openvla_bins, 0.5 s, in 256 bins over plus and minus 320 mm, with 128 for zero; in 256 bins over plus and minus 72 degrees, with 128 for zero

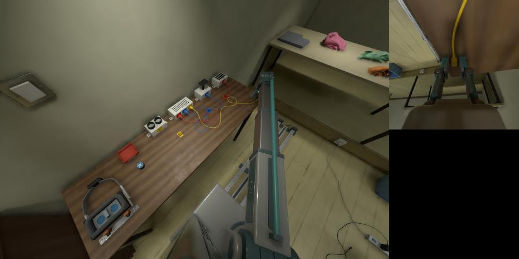R 504 -245 1033, 21 39 90, -55 -71 44, 22. Base. Camera 768, 0 -53 -85

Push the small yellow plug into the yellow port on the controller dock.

128 128 128 128 128 128 0 128 128 128
